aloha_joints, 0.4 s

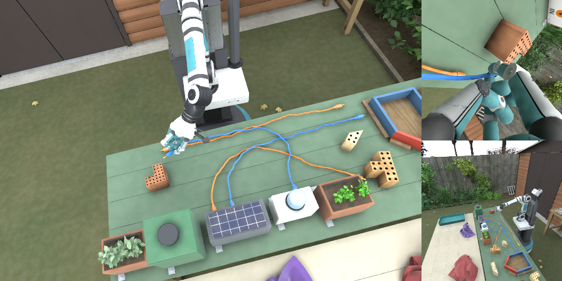R joints 5 -15 127 -46 49 114, 486 -171 100, 37 -58 -73, -18 -81 55, 29, tips 0 30 95, 8 -6 147, 16 22 108, -8 6 147, 16 4 113. Torso joints 428. Base. Camera 986 -9 1028, -48 -1 -88, 16 98 -10
[0.080, -0.270, 2.216, -0.807, 0.861, 1.995, 0.18, 0.000, 0.030, 0.095, 0.008, -0.006, 0.147, 0.016, 0.022, 0.108, -0.008, 0.006, 0.147, 0.016, 0.004, 0.113, 0.428, 0.000, 0.000, 0.000]

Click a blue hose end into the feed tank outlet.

[0.181, -0.210, 2.135, -0.623, 0.629, 1.550, 0.09, 0.000, 0.028, 0.100, -0.003, 0.001, 0.140, 0.016, 0.022, 0.109, 0.002, -0.004, 0.139, 0.019, 0.006, 0.107, 0.428, 0.000, 0.000, 0.000]
